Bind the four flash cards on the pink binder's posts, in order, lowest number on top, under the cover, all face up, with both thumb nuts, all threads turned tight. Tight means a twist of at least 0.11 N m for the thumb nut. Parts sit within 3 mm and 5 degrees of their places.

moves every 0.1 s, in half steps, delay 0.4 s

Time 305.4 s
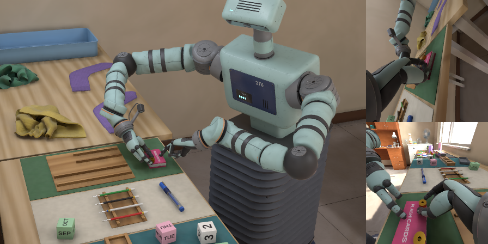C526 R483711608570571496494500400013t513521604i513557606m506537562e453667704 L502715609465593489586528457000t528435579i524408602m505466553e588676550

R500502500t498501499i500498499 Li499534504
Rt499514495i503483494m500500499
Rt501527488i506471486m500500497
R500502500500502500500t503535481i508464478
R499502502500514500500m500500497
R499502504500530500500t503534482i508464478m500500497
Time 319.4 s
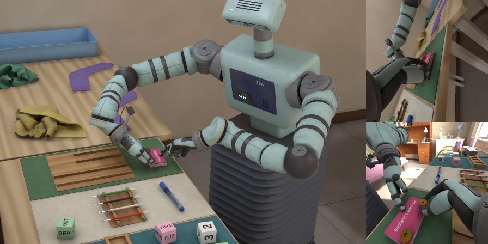C526 R484711607565571529536506407009t513524605i513554606m505537562e456674688 L502715609465593489586528457000t528435579i524407602m505466553e588676550

Rt503531484i507465481
Rt503525489i506471486m500500497
Rt501518493i503479491m500500497
R499500504500512500500t501516494i503480492
R499500504500526500500t502519492i503477490m500500497
R498498506498532499500t502523490i498474487
R496502505500534500500t505526488i498475486m500500498 Li499532504
R493508502502534501500t507529486i503473483m500500498
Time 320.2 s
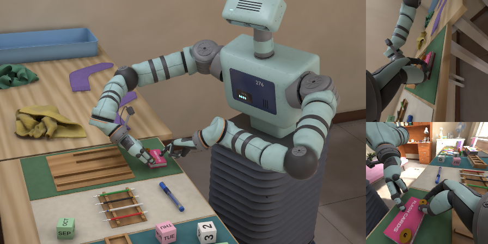C526 R484711607564571529536505407005t513527604i515551606m505537559e456675687 L502715609465593489586528457000t528435579i524407602m505466553e588676550

R491510501501534498500t510532484i505471481m500500498e495488540
R491510503502536501500t510533482i505470479m500500498 Li501533504
R492510504502534501500m500501498
R492510504502524501500
R491510501
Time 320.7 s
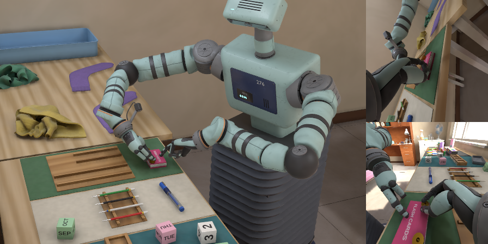C526 R485710608570571509508505400001t506528603i516546604m506537555e455674699 L502715609465593489586527457000t528435579i523407602m505466553e588676550

hold
hold
R496500499500500500500
hold
Li501533504
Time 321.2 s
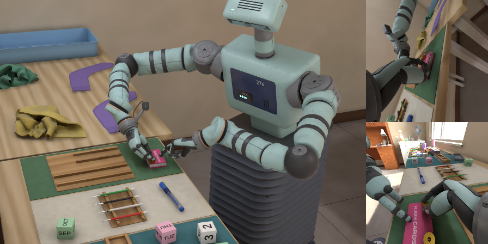C526 R485710608571570492485505401000t504530602i516545604m506538552e454669707 L502715609465593489586527457000t528435579i523407602m505466553e588676550

Li501533504
hold
R498500499
hold
R498500499t513530485
hold
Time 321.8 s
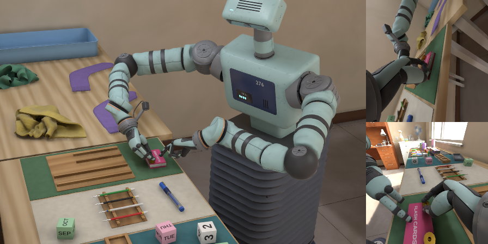C526 R485710608571570492485505401000t504530602i515546604m506538552e454669707 L502715609465593489586528457000t528435579i524407602m505466553e588676550

hold
hold
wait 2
Rt510523491i503475486
R494504498t504508498i501491496
R490510499t500499500i500501500 Li501533504
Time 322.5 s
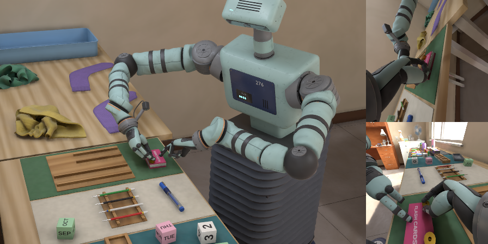C526 R485710608571570492485505401000t503530602i515546605m506538552e454669707 L502715609465593489586528457000t528435579i524407602m505466553e588676550

R492510499502500501500t500499500i499502500
Rt499498500i499503500
Ri499504500
Rt501494501i499509501m500500502
Rt505491502i498513501m500499505
Rt508490502i497515501 Li501534504
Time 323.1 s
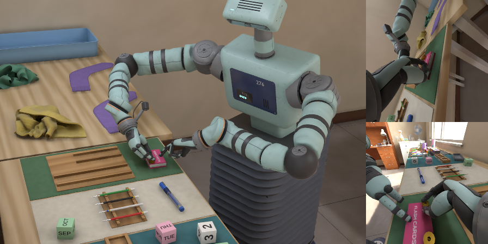C526 R485710608571570493485505401001t504528602i516546604m506538552e454669707 L502715609465593488586527458000t528435579i524407602m505466553e588676550

Rt508494502i496517502m500500505
Rt504499501i496518503m500500505
Ri495519503
R494510498t500502500i494520503m500499503
Ri493521502
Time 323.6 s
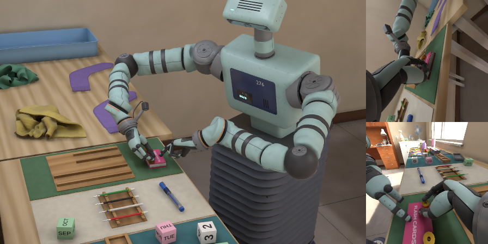C526 R485710608571570493485505401011t510520604i516549603m506537557e454670707 L502715609465593488586528458000t528435579i524407602m505466553e588676550

Ri497506500
Ri501492500
Ri502489500
R500498500500498500500i502491500
R498500499500494500500
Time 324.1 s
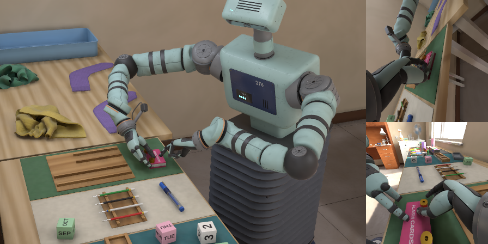C526 R484711608571570493485505401021t513520605i511570606m506536562e454670707 L502715609465593489586528458000t528435579i525407602m505466553e588676550

R499500497500486500500
R499500497500480500500
R499500497500474500500 Li499534504
R501500496500470500500
R501500496500476500500
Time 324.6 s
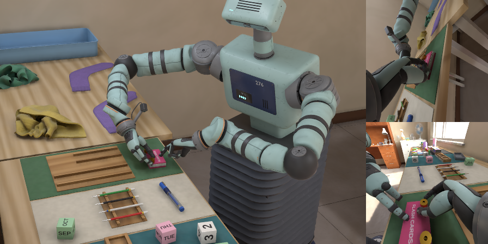C526 R484711608571571495488505401014t513520604i513558606m506536562e454670706 L502715609465593489586528458000t528435579i525407602m505466553e588676550

R499498497500486500500
R498500499500492500500
hold
hold
hold
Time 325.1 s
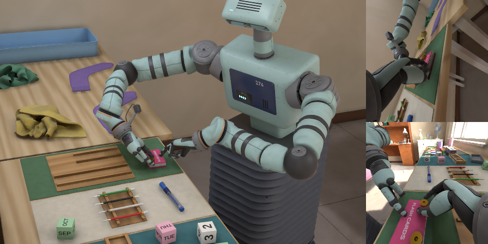C526 R484711608570571511511505401014t513521604i513558606m506536562e455673698 L502715609465593489586528458000t528435579i525407602m505466553e588676550

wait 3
R498502499
hold
hold
R498500499499502496500 Li499535504
R496500501497506489500t498501500
R496502501496510480500
R494502500496512475500
R496502501496508480500e509534509
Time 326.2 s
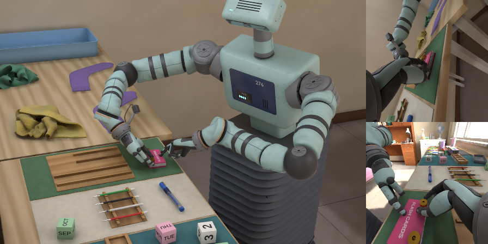C526 R484711608569571513513505401014t514520604i513558606m506536562e455674697 L502715609465593489586528457000t528435579i525407602m505466553e588676550

R497502501497504489500t498500500
Rt498500500 Li499535503
hold
hold
R501500498t499505500i500494500
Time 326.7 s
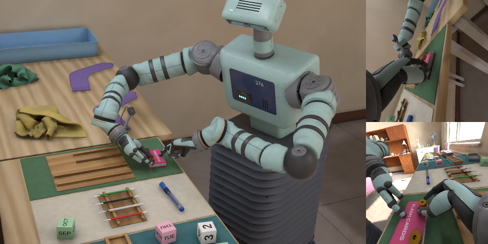C526 R483711607581559505507500400013t513521605i513558606m506536562e456680700 L502715609465593489586528457000t528435579i524407602m505466553e588676550

hold
R501502498t499505500i500493500
Rt499505500i500493500
Rt499506498i501493498
Rt500518493i503482492m500500498
Rt502528487i506473485m500500497
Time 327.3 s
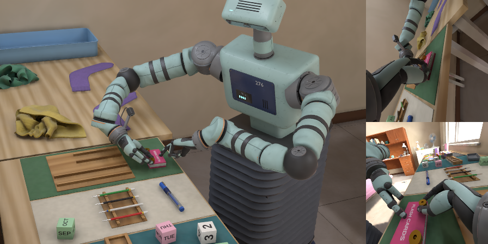C526 R483711607582557505506500400008t514524605i513554606m506536562e457681700 L502715609465593489586528457000t528435579i524408602m505466553e588676550

R500500500t502530486i506471484 Li500534504
Rt501526489i505475488m500500497
R500500500500504500500t500519493i503482492m500500497
R499500502500518500500t499513496i502487496
R501500504500534500500t500515495i503486495m500500497
R500500506500542500500t500518493i503483493
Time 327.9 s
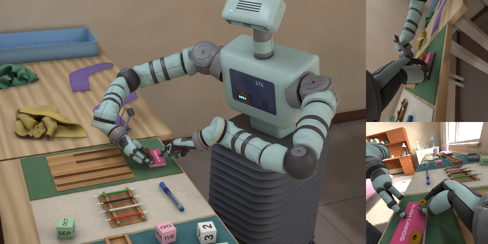C526 R483711607582557505506500400005t514526604i513551605m506536560e457681700 L502715609465593489586528457000t528435579i524407602m505466553e588676550

R500502506500542500500t501521492i503479491m500500497
R501502504500544500500t502523491i504476489
R503502503500540500500t502525489i503473486m500501498
R504500501499524497500t503528488i501471484
hold
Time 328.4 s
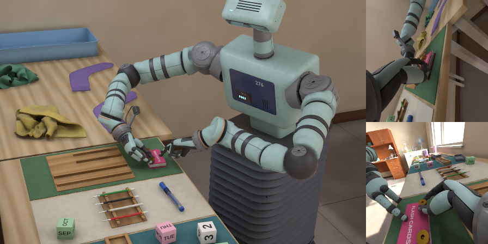C526 R483711608581558487484500401005t513526604i514552606m506537556e457679709 L502715609465593489586528457000t528435579i524407602m505466553e588676550

R503502497500502500500t505527488
Li500534503
hold
R501500498
hold
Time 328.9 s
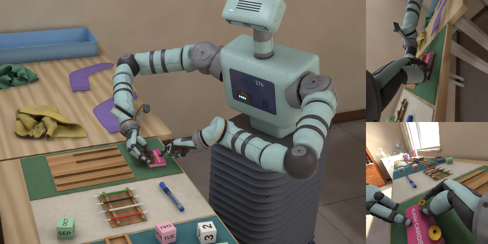C526 R483711608575557466459500409004t512527604i513551605m506537553e456672716 L502715609465593489586528457000t528435579i524408602m505466553e588676550

R501500498t506528487
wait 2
R501498498
hold
Rt508528487
Rt507526488i505474486
R501500498t504513496i502486495
R503502499t499500500i500501500
R505504497t500499500
Rt500499500i500501500 Li500533504
Rt500498500i500501500
Rt499497500i500503500
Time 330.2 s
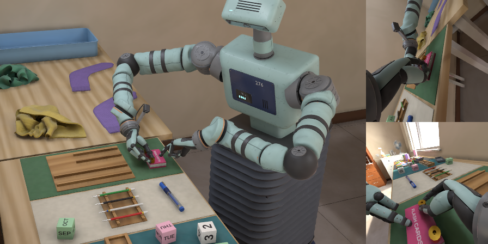C526 R483711608574558466458500409005t512527604i513551605m506538553e456672716 L502715609465593489586528457000t528435579i524408602m505466553e588676550

Rt500495500i500505499m500499504
Rt500495501i500504500m500500505
Rt500495501m500500505
Rt499496501m500500505
Rt498497500m500500504
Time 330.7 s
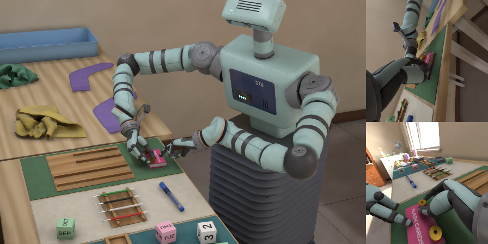C526 R483711608574558466458500409009t513524604i513554606m506538553e456672716 L502715609465593489586528457000t528435579i524407602m505466553e588676550

Rm499500503
hold
Rm500500501 Li500534503
hold
Rt497499501
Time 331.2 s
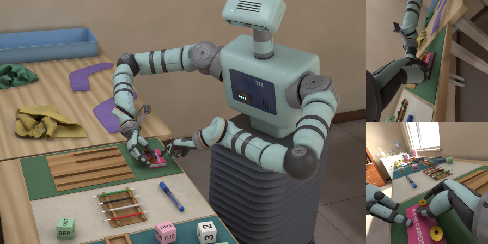C526 R484711608574557466458500409015t514520605i513558606m506537560e456672716 L502715609465593489586528457000t528435579i524407602m505466553e588676550

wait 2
Rt497500500
R498500499500496500500t496500500
R499502497500492500500
R499502497500484500500t496500499
R499502497500476500500
R497502497500478500500 Li500533504
R499500497500484500500
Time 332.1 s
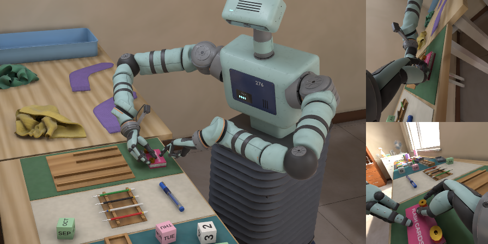C526 R483711608575557467459500409015t513520605i513558606m506537562e456672715 L502715609465593489586528457000t528435579i524408602m505466553e588676550

R499500497500490500500t495500500
hold
hold
hold
hold
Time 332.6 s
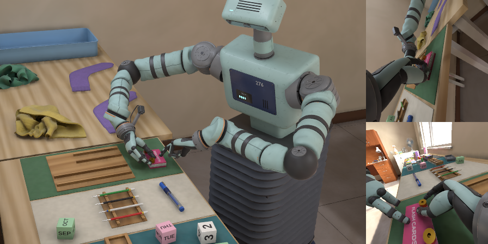C526 R484711608580557480475501403014t513520604i513558606m506537562e457678712 L502715609465593489586528457000t528435579i524407602m505466553e588676550

R500502500498494499500
R501500498498488499500
R499502497499482502500
R499502496499476502500t495500500
R499502496499472502500
R499502496500474500500t494499499
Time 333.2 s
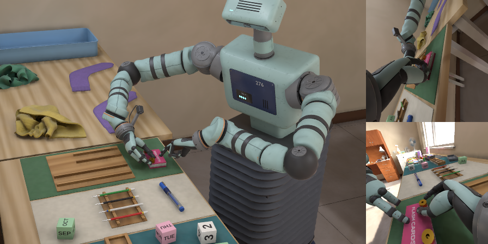C526 R484711608580557482479500402014t513521605i513558606m506537562e457679711 L502715609465593489586528457000t528435579i524407602m505466553e588676550

R499500497500482500500 Li500534504
R498502499499490502500
hold
R498502499498498499500
hold
